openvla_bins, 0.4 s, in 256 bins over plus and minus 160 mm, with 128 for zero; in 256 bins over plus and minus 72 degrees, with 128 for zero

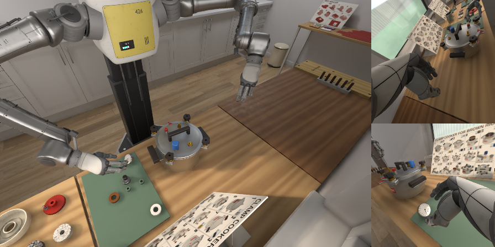R -286 157 737, 49 11 87, 79 38 -49, 56, tips 13 15 134, 26 87 135, 7 87 135, -11 43 71. L 258 -128 799, -2 71 71, 30 -67 68, 32, tips 15 -27 135, 26 -74 136, 7 -75 136, -11 -43 71. Base. Camera 703, 2 -71 -71

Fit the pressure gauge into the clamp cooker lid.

131 129 133 128 128 128 139 128 128 128 128 128 128 128 128 128 128 128 128 128 128 128 128 128 128 78 128 128 128 128 128 128 128 128 128 128 128 128 128 128 128
